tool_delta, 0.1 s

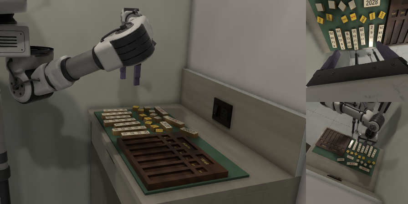R -76 242 1134, 1 100 -1, 49 -1 -87, 110. Camera 437, 1 28 96, 100 -5 0

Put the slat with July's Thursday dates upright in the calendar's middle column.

R507477506501500498500
